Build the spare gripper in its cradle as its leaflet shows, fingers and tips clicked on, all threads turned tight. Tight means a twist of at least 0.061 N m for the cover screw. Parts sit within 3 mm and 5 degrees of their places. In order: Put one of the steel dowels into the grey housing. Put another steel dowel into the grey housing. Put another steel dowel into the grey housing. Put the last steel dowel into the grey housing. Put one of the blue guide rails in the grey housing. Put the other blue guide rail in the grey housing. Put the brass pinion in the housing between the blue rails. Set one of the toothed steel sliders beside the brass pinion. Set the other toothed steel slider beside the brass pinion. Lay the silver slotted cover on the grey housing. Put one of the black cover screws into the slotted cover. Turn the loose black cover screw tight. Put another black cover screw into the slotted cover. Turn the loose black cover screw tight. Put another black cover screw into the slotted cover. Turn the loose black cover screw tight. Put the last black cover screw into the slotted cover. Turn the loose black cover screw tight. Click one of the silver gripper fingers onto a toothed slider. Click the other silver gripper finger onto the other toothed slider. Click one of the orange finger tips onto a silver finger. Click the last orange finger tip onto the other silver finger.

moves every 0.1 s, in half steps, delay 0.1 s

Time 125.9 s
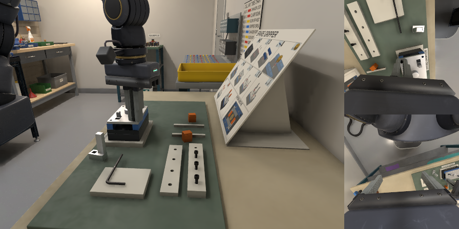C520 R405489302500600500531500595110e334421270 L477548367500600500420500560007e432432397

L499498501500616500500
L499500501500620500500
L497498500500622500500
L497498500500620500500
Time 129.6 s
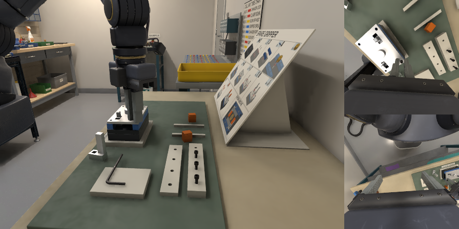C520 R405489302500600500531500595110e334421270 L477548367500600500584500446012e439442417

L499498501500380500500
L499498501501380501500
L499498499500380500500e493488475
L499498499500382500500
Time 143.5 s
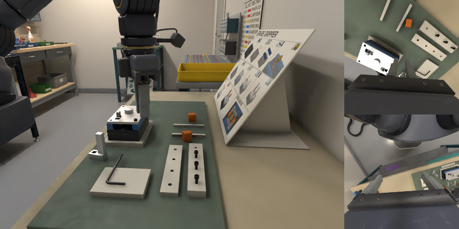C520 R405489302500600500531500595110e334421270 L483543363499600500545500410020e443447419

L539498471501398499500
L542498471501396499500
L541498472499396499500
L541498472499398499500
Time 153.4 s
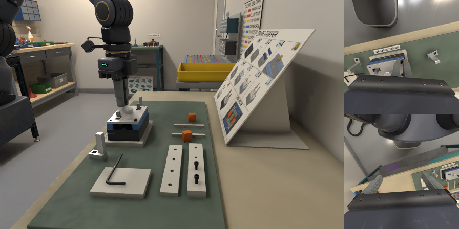C520 R405489302500600500531500595110e334421270 L464548394499600500556500583007e421430421

L499500499500622500500
L499500499500622500500
L499500499500620500500
L499500499499618499500e503512527
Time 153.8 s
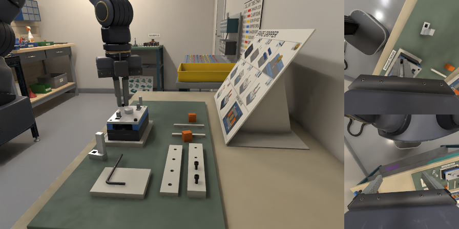C520 R405489302500600500531500595110e334421270 L464548394500600500598500522007e421431424

L499500499499620499500
L499500499500620500500
L499500499500618500500
L499500499500620500500
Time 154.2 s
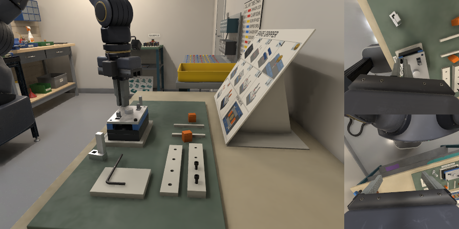C520 R405489302500600500531500595110e334421270 L464548394500600500581500442007e422434429

L499500499500610500510
L497500500500574500505
hold
hold
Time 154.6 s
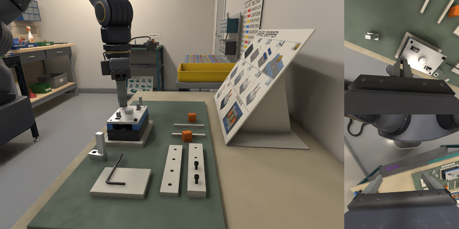C520 R405489302500600500531500595110e334421270 L465548394500600501522501403007e422436432

L497498500499500499500
L499498499
L499498499500500500500
hold
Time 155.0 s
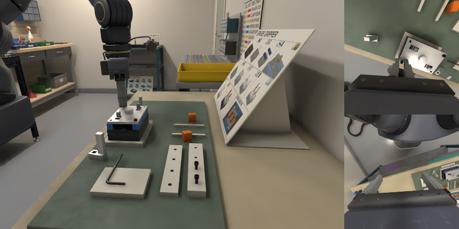C520 R405489302500600500531500595110e335421270 L464548394501600500520500402012e422436432

hold
L497498500500452500500
L497498500500406500500
L497498500500384500500
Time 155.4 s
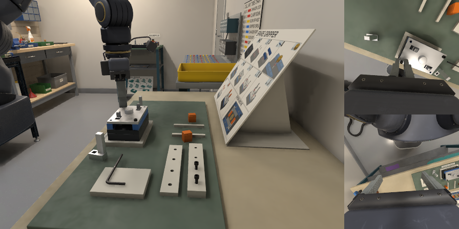C520 R405489302500600500531500595110e335421270 L464548393500600500531500405012e422435432

L499498501500380500500
L499498501500378500500e496492483
L497498500501380499500
L497498500501378499500
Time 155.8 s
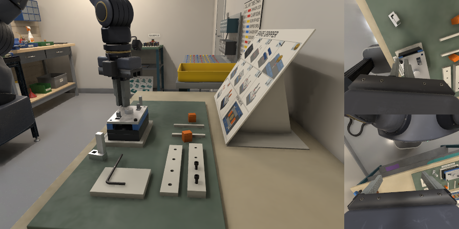C520 R405489302500600500531500595110e334422270 L464548394500600500595500468012e421433427

L499498499500378500500
L499500499500380500500
L497500500500380500500
L497498500500382500500
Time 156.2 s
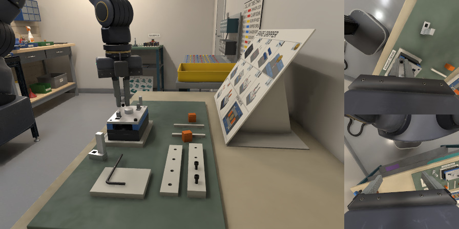C520 R405489302500600500531500595110e334422270 L464548393500600500586500551012e421431422

L497498500500378500500
L497498500500378500500
L497498500500382500500
L497498500501382499500
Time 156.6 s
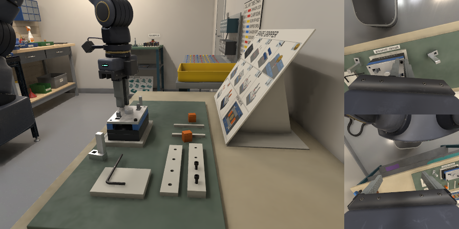C520 R405489302500600500531500595110e334422270 L464548393500600500529500596012e421429419

L499498499501380499500e500494484
L499500499500380500500
L499500501499382499500
L497500500499380499500
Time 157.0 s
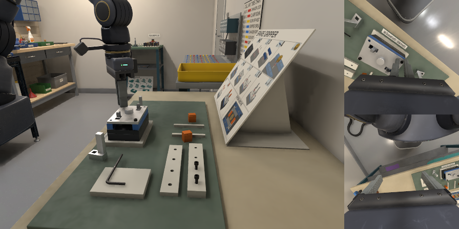C520 R405489302500600500531500595110e334421270 L464548393500600500447500585012e421428415

L497498500500380500500
L497498500500380500500
L500498500500380500500
L499498499500382500500
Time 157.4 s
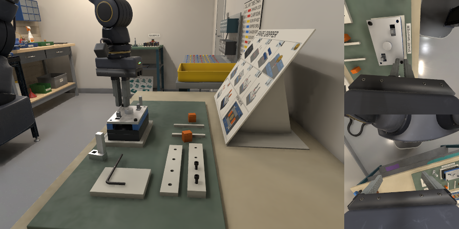C520 R405489302500600500531500595110e335421270 L464548393500600500401500516012e420426410

L497498500500382500500
L497498500500380500500
L499498501500388500488
L500498500501426499500
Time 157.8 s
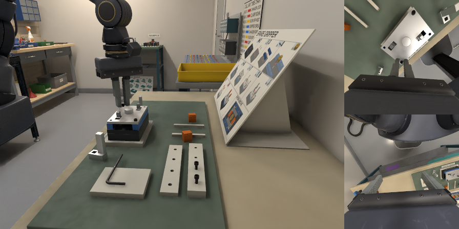C520 R405489302500600500531500595110e335421270 L464548393500600500422500438012e420425403

L499500501501472499500
L497500500500496500500
hold
hold
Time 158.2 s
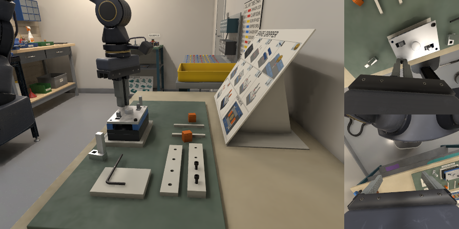C520 R405489302500600500531500595110e334421270 L465548393500600500447500415007e420425400

L497500500500508500500
L497500500500548500500
L497500500500590500500e502504534
L496500502500614500500
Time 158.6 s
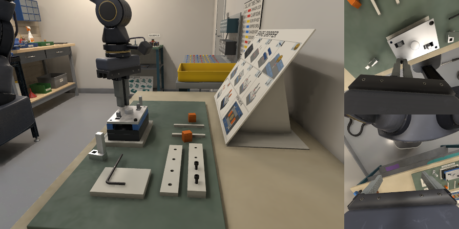C520 R405489302500600500531500595110e334421270 L465548393500600500436500423007e420425401

L496500502500618500500
L496500502500620500500
L499500501500618500500
L499500501500620500500
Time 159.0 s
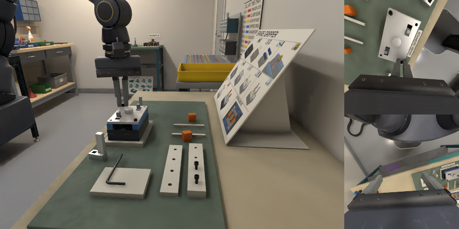C520 R405489302500600500531500595110e334421270 L464548393500600500400500494007e420426408

L499500501500620500500
L499500501500622500500
L499500501500618500500
L499500501500618500500
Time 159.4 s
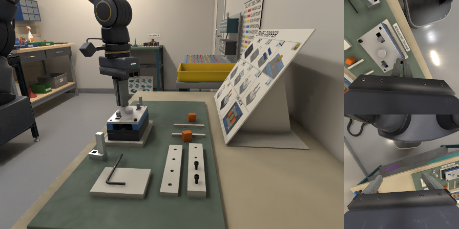C520 R405489302500600500531500595110e334421270 L464548393500600500430500571007e420427413

L499500501501620499500
L500500500501620499500
L500500500500620500500
L500500500500620500500
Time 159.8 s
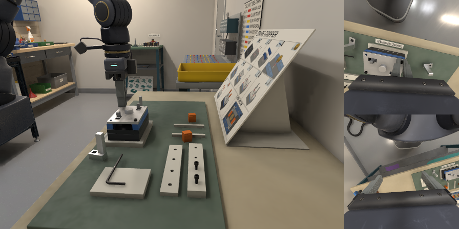C520 R405489302500600500531500595110e334421270 L464548394500600500517500599007e421429419

L500500500500622500500
L500500500500620500500e503512527
L500500500500620500500
L499500499499620499500
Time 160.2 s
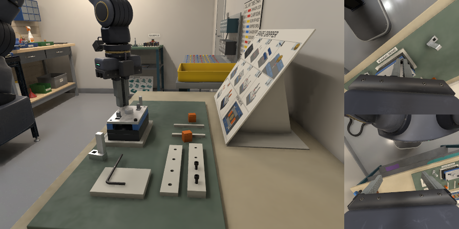C520 R405489302500600500531500595110e334421270 L464548394500600501585500553007e421431424

L499500499499622499500
L499500499500620500500
L499500499500620500500
L499500499500620500500
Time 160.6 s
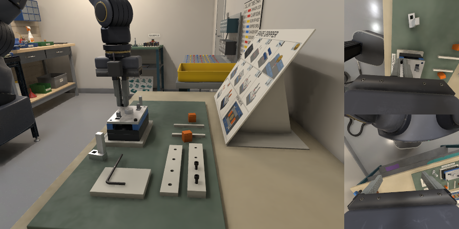C520 R405489302500600500531500595110e334421270 L464548394500600500598500481007e421433427

L499500499500618500500
L497500497500622500500
L497500497500614500510e503516527
L496500499499574501506
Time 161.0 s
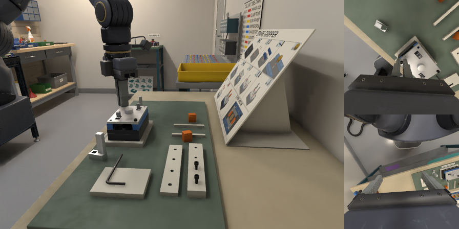C520 R405489302500600500531500595110e334421270 L465548394500600501541500409007e422436432

hold
L497500500500504500500
hold
hold
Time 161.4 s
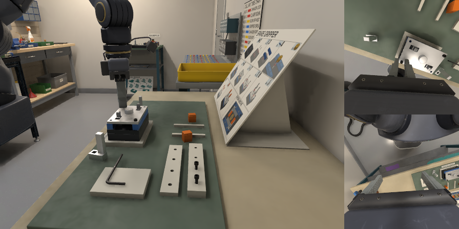C520 R405489302500600500531500595110e334421270 L464548394500600500520500402013e422437433

hold
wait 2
L497498500500454500500
L497498500500406500500
L499498499500380500500
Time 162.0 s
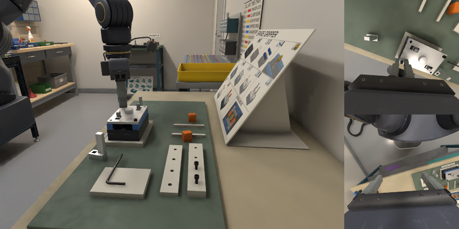C520 R405489302500600500531500595110e334421270 L464548394500600500530500404013e422436433

L497498500500382500500
L497498500500380500500
L497498500501378499500
L497498500501380499500
